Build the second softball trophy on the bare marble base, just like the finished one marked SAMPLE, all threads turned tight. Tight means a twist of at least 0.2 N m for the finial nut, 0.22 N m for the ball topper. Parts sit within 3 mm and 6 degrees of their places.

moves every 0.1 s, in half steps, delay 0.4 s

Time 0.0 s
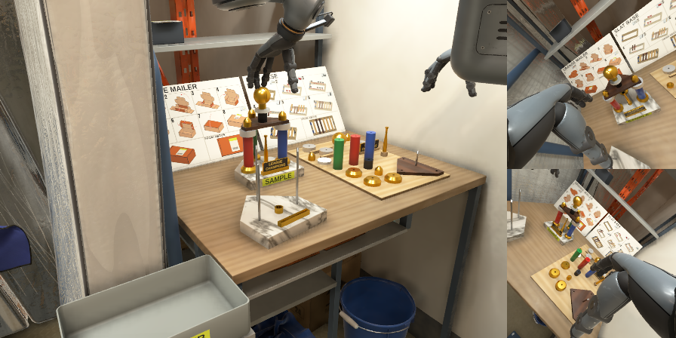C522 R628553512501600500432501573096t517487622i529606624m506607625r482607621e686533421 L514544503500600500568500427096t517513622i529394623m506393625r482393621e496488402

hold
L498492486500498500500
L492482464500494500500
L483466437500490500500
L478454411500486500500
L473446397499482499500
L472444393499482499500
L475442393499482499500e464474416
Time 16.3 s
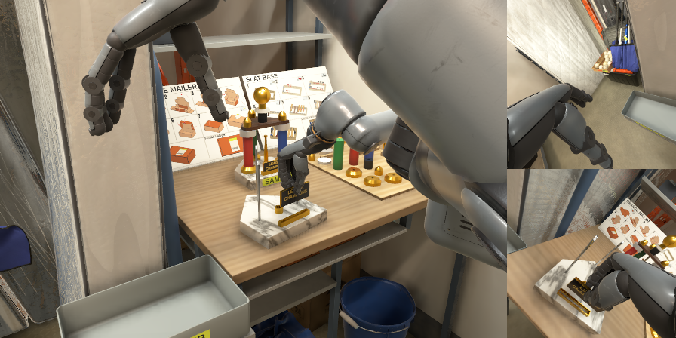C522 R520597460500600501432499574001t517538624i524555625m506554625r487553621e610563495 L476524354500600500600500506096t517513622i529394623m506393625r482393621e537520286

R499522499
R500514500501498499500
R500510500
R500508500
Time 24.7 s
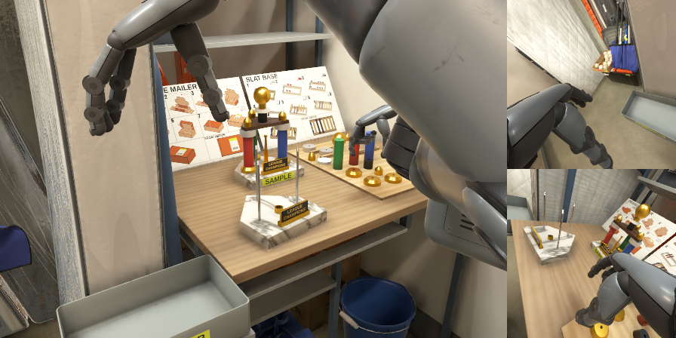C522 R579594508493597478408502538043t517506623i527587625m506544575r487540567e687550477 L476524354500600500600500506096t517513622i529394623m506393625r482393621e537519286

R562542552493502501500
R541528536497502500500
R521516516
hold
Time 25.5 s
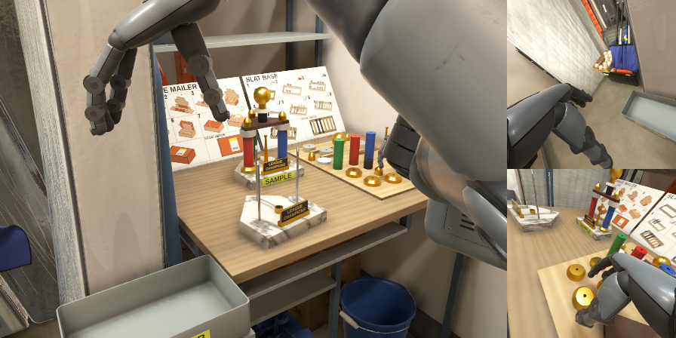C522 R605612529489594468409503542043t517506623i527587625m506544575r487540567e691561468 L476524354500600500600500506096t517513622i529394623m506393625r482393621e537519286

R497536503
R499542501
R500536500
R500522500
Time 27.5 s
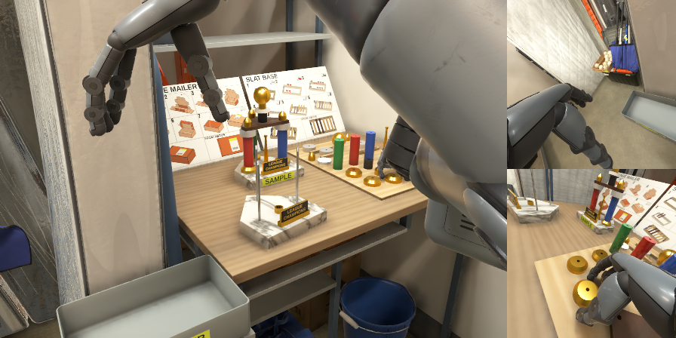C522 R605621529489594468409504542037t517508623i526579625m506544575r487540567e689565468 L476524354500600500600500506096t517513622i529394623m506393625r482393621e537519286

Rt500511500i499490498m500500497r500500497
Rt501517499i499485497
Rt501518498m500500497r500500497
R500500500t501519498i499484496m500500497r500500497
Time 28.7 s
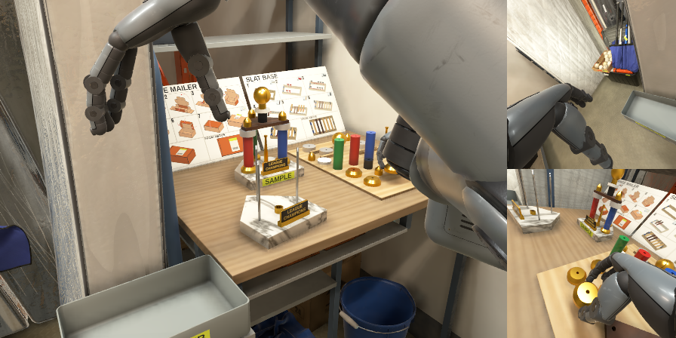C522 R601610528490594468409504540030t515512623i526572625m506544568r487540560e689561470 L476524354500600500600500506096t517513622i529394623m506393625r482393621e537520286

R378460465499482501500
R380460464500482503500
R378460465501482501500
R378458465500482500500
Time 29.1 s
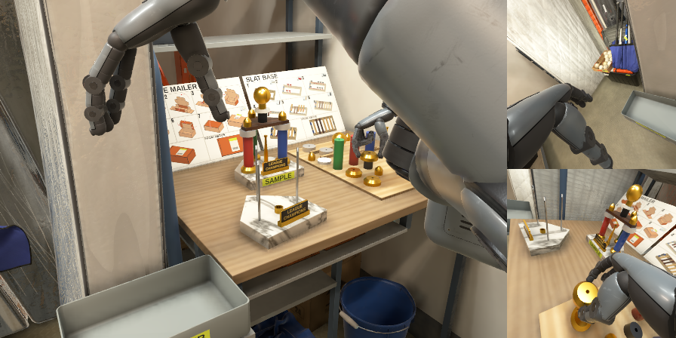C522 R581600523493594467405504531030t515512623i526573625m506544565r487541557e680558480 L476524354500600500600500506096t517513622i529394623m506393625r482393621e537520286

R377458464500482500500
R380460464501484501500
R380460464501484501500
R380458464500482503500
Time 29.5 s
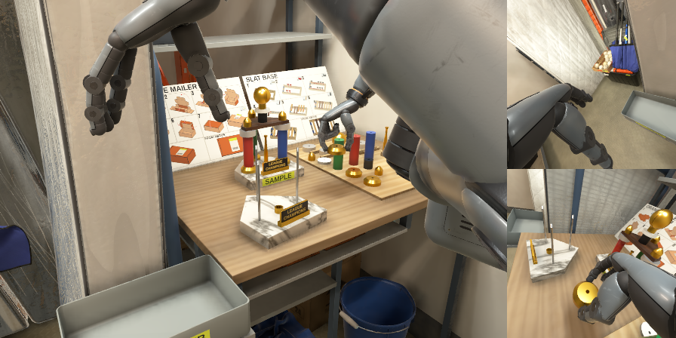C522 R552590514498594466401504516031t516512623i526573625m506545564r487542557e660562492 L476524354500600500600500506096t517513622i529394623m506393625r482393621e537520286

R382458467500482503500
R389462469501484501500t505518498m500500499r500501499
R410470474501488501500
R438480483501492501500
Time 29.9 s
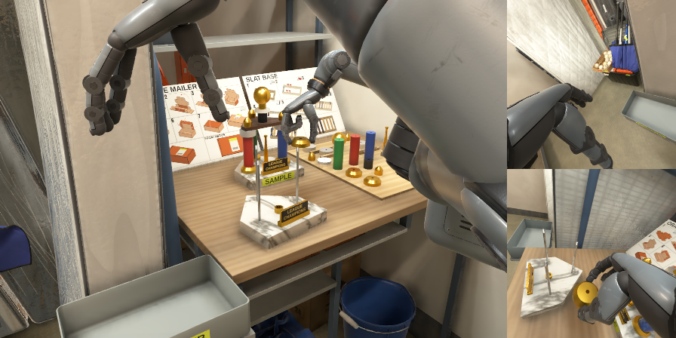C522 R525582507503594466400505503031t516512623i526573625m506545564r487542557e633562498 L476524354500600500600500506096t517513622i529394623m506393625r482393621e537520286

R471490492
R493496498
hold
hold
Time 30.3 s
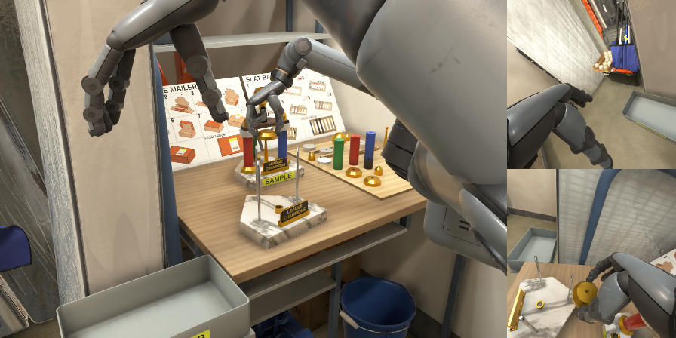C522 R504574500507594466400504492031t517511624i526573625m506545563r486543556e608555496 L476524354500600500600500506096t517513622i529394623m506393625r482393621e537520286

hold
hold
R494502481
R489504464
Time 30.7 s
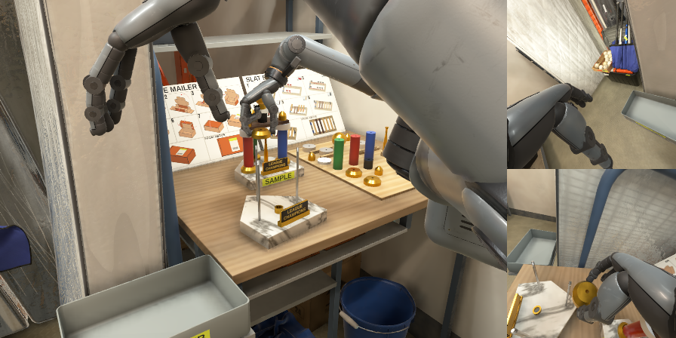C522 R501574500507594467400504491031t517511624i526573625m506545563r486543556e604554495 L476524354500600500600500506096t517513622i529394623m506393625r482393621e537520286

R486504453
R488504454500500497500
R490508468
R495510486t502518498
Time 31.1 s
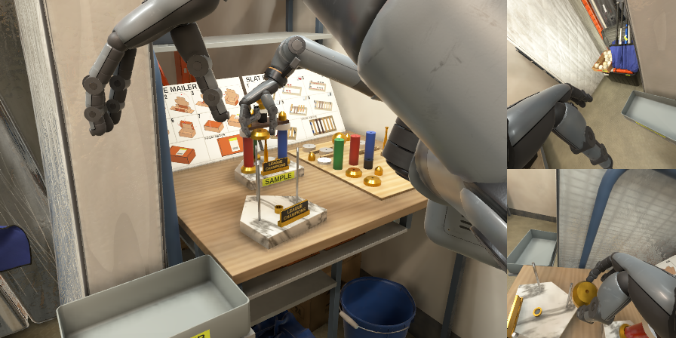C522 R501574497507594467400504491031t517511624i526573625m506545563r486543556e604554495 L476524354500600500600500506096t517513622i529394623m506393625r482393621e537520286

R499512496
R500512500
hold
hold
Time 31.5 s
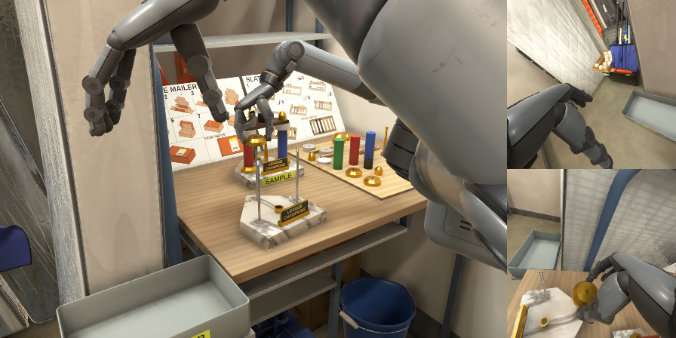C522 R498575489508594467401505491031t517511624i526573625m506545563r486543556e602556494 L476524354500600500600500506096t517513622i529394623m506393625r482393621e537520286

hold
hold
R501520501
R501544501
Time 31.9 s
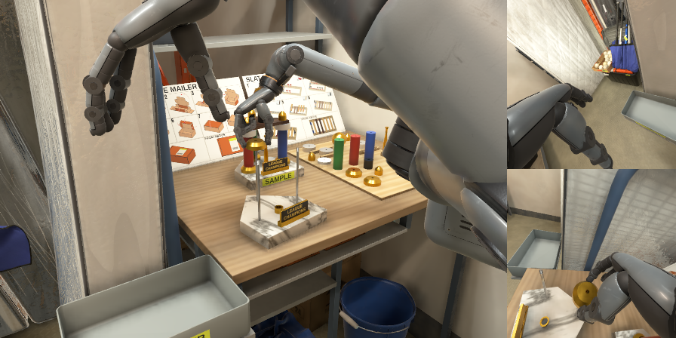C522 R498577489508594467401505491031t517511623i526573625m506545563r486543556e602557494 L476524354500600500600500506096t517513622i529394623m506393625r482393621e537520286

R500564500e513522496
R500572500
R500576500
R500576500
R500576500
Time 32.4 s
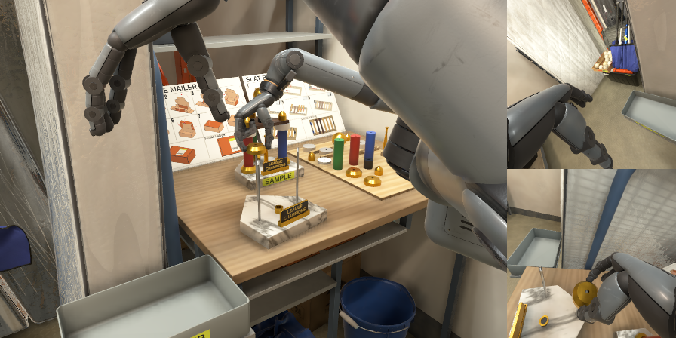C522 R498580489508594467401505491031t517511624i526573625m506545563r486543556e603559493 L476524354500600500600500506096t517513622i529394623m506393625r482393621e537520286

R500574500
R500566500
R500556500
R499538499
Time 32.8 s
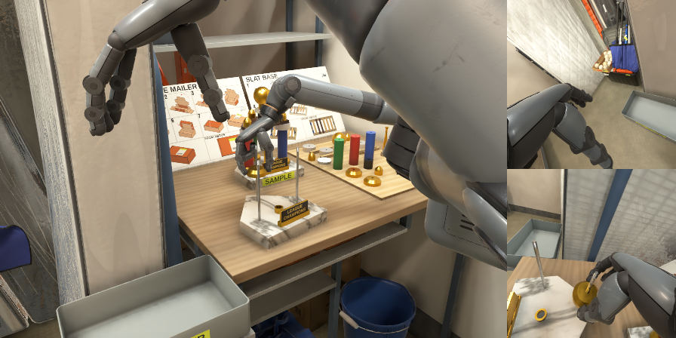C522 R498596489508594467401505491031t517511624i526573625m506545563r486543556e604565492 L476524354500600500600500506096t517513622i529394623m506393625r482393621e537519286

R500524500
R500510500
hold
hold
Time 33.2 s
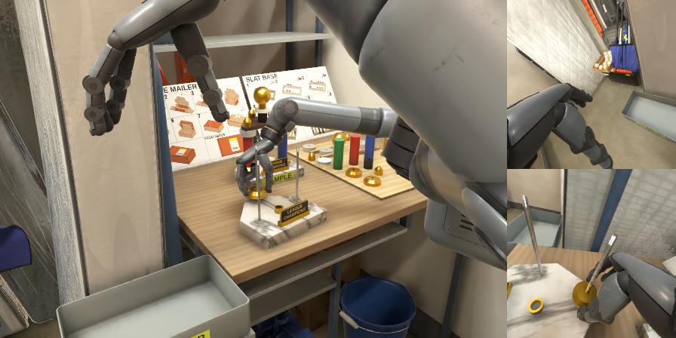C522 R498613489508594467401505491031t517511624i526572625m506545563r486543556e605571489 L476524354500600500600500506096t517513622i529394623m506393625r482393621e537519286

hold
Rt501509500i499492499
Rt500501500i500500501
Rt500499500i500501500
Rt500499500i500502500
Rt500499500i500503500
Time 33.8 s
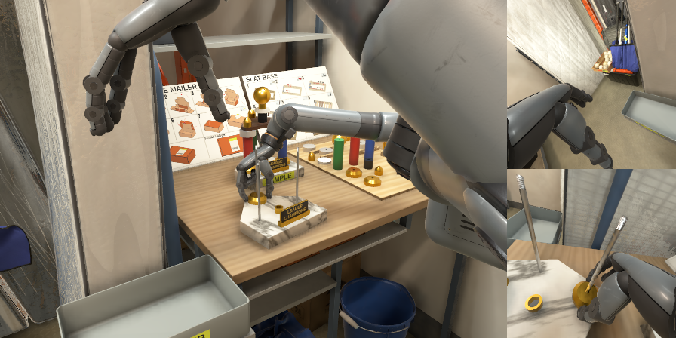C522 R498615489508594467401505491032t516510624i526572625m506545563r486543556e605572488 L476524354500600500600500506096t517513622i529394623m506393625r482393621e537519286

Rt500498500i500504500
Rt500493500i501515500m500499504r500499504
Rt501493500i502518500m500500506r500497506
Rt501497500i502518499m500501507r500498507
Ri500504500m500500506r500499506
R501500499t500502500i500497500m500500505r500500505
Rm500499504
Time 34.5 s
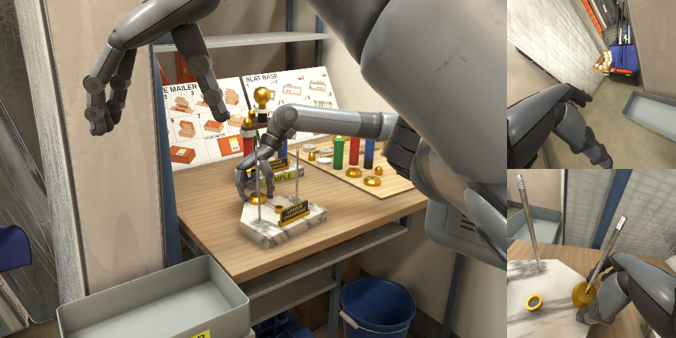C522 R498615489508594467401505491035t516507624i526574625m506545563r486543556e605572488 L476524354500600500600500506096t517513622i529394623m506393625r482393621e537519286

R501488501t500502500
R504466504t500502500
R519456523499504501500t500502500m500500501
R546468553499512501500
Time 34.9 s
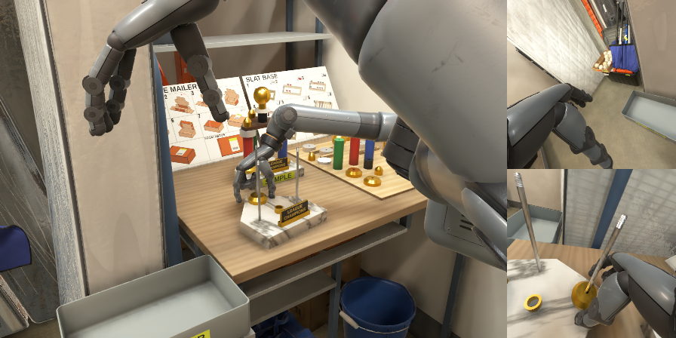C522 R498616489508594467401505491048t517503624i528590625m506545571r487540564e605572488 L476524354500600500600500506096t517513622i529394623m506393625r482393621e537519286

R568486579500520500500
R581498594500522500500e578496523
R591506593500522500500e586496519
R594508582500522500500e589498511
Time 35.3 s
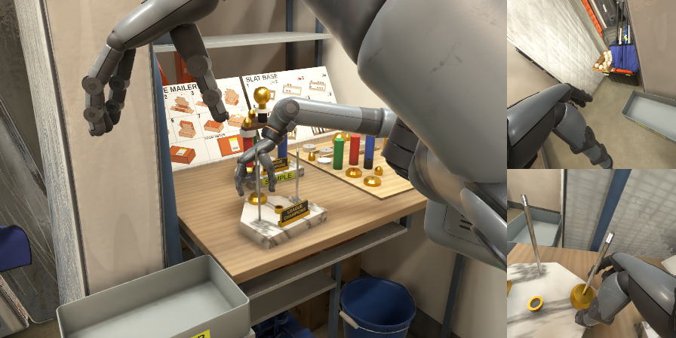C522 R500610491507594467400505492044t517505624i527587625m506544574r487540566e607570490 L476524354500600500600500506096t517513622i529394623m506393625r482393621e537519286

R602506566499520501500
R611506553499520501500
R617506536500518500500
R625506523500516500500
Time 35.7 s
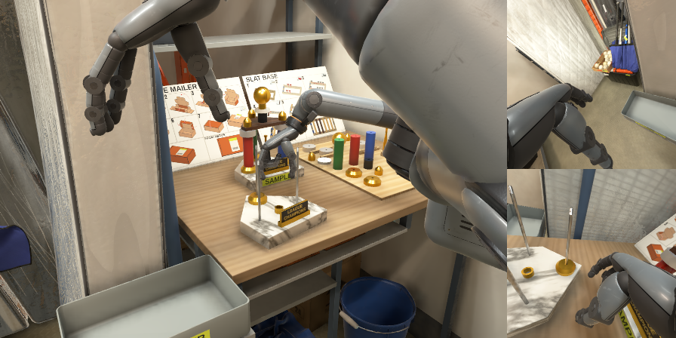C522 R517609510502594466400504508043t517506624i527587625m506544575r487540566e623570495 L476524354500600500600500506096t517513622i529394623m506393625r482393621e537520286

R628506515500516500500
R630506508499516499500
R631506507499516499500
R629506507500516500500
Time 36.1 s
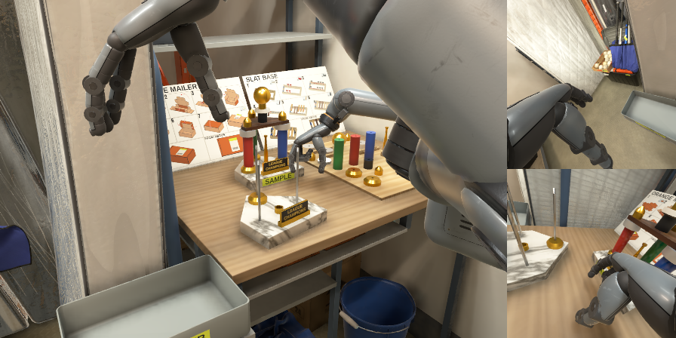C522 R540610521496594467403504523043t517506624i527587625m506544575r487540566e646569494 L476524354500600500600500506096t517513622i529394623m506393625r482393621e537520286

R612504506500514500500e581442455
R583504505499510499500e555454465
R549504503499506499500e529476479
R521502502e510494491
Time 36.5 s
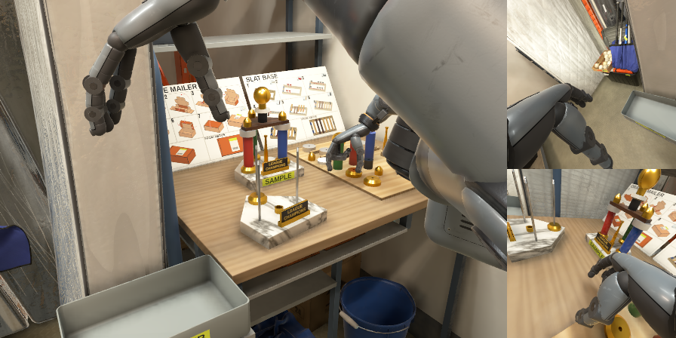C522 R568611524491594468406503535043t517506624i527587625m506544575r487540566e672562486 L476524354500600500600500506096t517513622i529394623m506393625r482393621e537520286

Re501498499
hold
hold
R500520500
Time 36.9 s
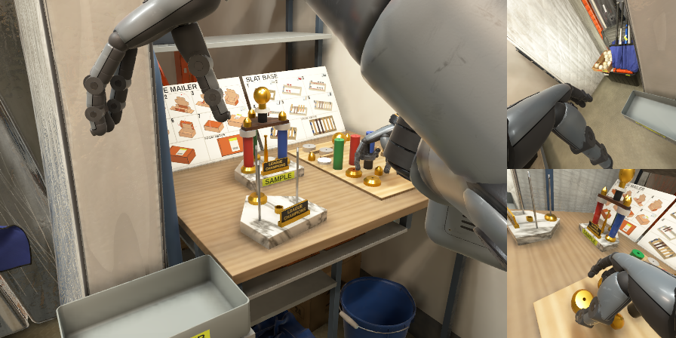C522 R587612525488594469410503542043t517506624i527587625m506544575r487540566e685553477 L476524354500600500600500506096t517513622i529394623m506393625r482393621e537520286

R500540500
R500546500
R500540500
R499524499
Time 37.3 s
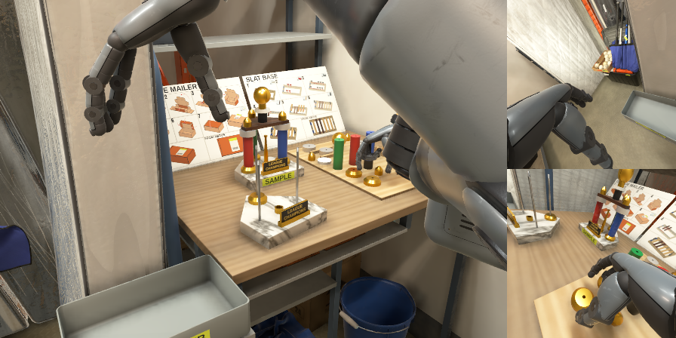C522 R587612525489594469409503542043t517506624i527587625m506544575r487540566e685552477 L476524354500600500600500506096t517513622i529394623m506393625r482393621e537519286

hold
hold
hold
Rt500502500i500497500
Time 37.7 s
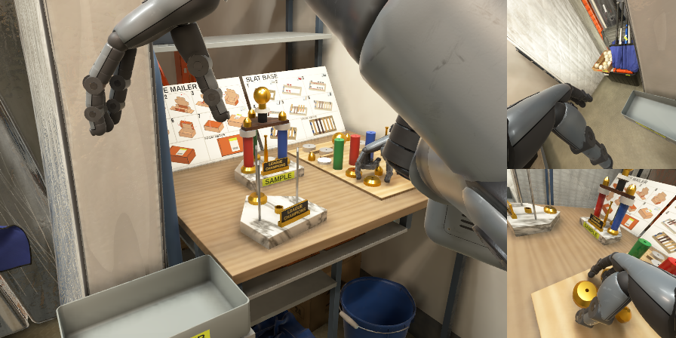C522 R588620525489594469409503542043t517506624i527587625m506544575r487540566e684557477 L476524354500600500600500506096t517513622i529394623m506393625r482393621e537519286

R501504499t500504500i500495500
Ri500495500
Rt500504500i500495500
Ri500495500
Rt500504500i500495500
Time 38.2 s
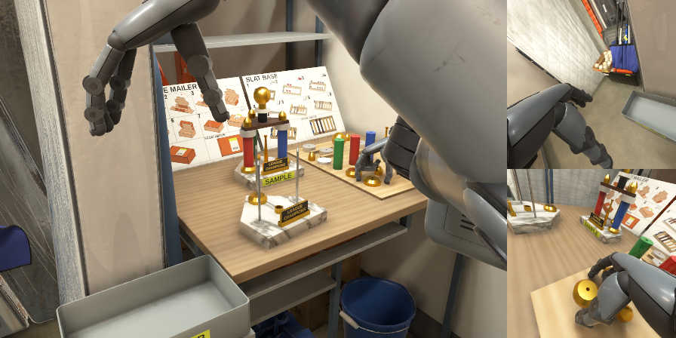C522 R587621525489594469409504542044t517505624i527586625m506544575r487540566e684557477 L476524354500600500600500506096t517513622i529394623m506393625r482393621e537519286

Rt500499500i500495500
Ri500495500
Ri500495500
Ri500495500
Ri500495500
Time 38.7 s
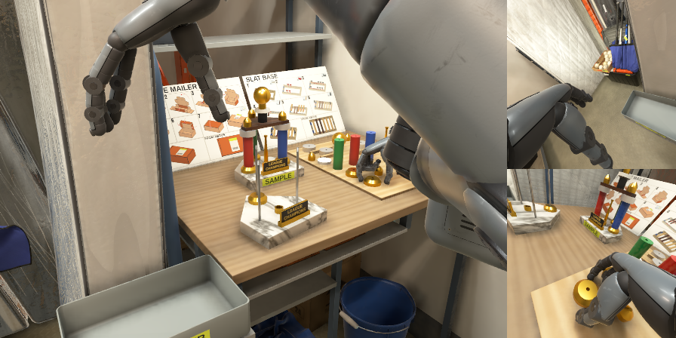C522 R588621525489594469409504542039t517506623i527580625m506544575r487540566e684557477 L476524354500600500600500506096t517513622i529394623m506393625r482393621e537519286

Ri500495500
Ri500495500
Ri500495500
Ri500494500
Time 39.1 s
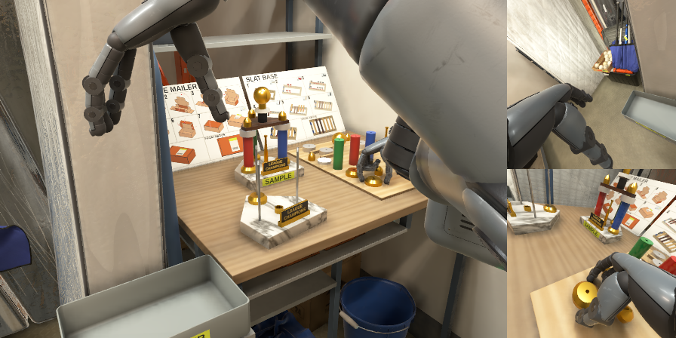C522 R587621525489594469409503542038t517505623i526576625m506544575r487540566e684557477 L476524354500600500600500506096t517513622i529394623m506393625r482393621e537519286

Rt500502500i500498499
Rt500509500i499493498m500500499r500500499
Rt500515500i499488497m500500497r500500497
R501500499t501519499i499484496
R500478500i499485496m500500497r500500497
R501446501t502519499i499484496m500500497r500500497
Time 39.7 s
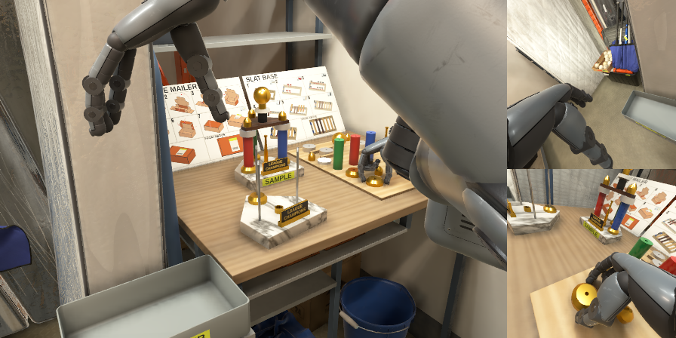C522 R587621525488594469409503542036t517505623i526571625m506544575r487540566e684558477 L476524354500600500600500506096t517513622i529394623m506393625r482393621e537519286

R499412499m500500497
R490390493500502500500t503518499m500500497r500500497e508444503
R475392482500508500500e504444504
R459404470500514500500m500500497r500500497e498446507
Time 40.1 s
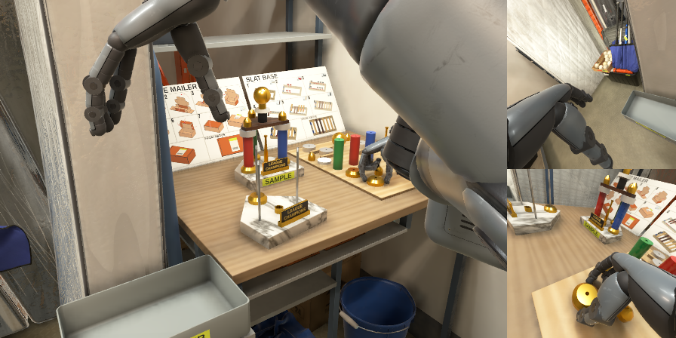C522 R587619525489594469410504542033t515507623i526569625m506544572r487540563e684556477 L476524354500600500600500506096t517513622i529394623m506393625r482393621e537519286

R438426454497520500500e492448512
R422442442497524500500e478442520
R411454436500528500500t504517499m500500497r500501499e472452526
R408462433500530500500e460522537 Le496504501
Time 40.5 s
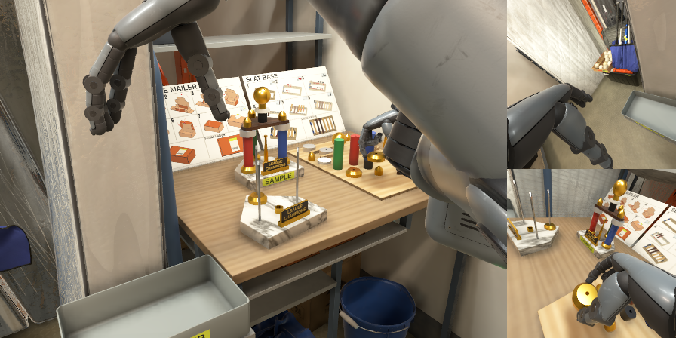C522 R585598523488594470411503545033t515508623i526569625m506544568r487540560e686546477 L476524354500600500600500506096t517513622i529394623m506393625r482393621e537519286

R404462431499532501500e440584550
R398462428500534503500m500501499r500501499e406592560
R395460425501534501500
R394456424501532501500
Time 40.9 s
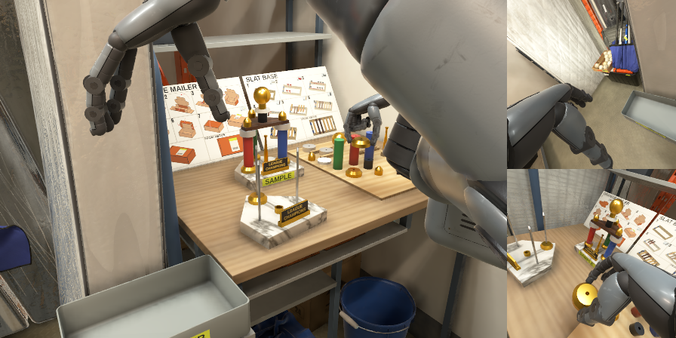C522 R571585513484594471418504557033t515508623i526569625m506544566r487540558e682534482 L476524354500600500600500506096t517513622i529394623m506393625r482393621e537520286

R394458424501532501500
R397460424501534501500
R398460425500534500500e327486513
R398462425500532500500e333470496
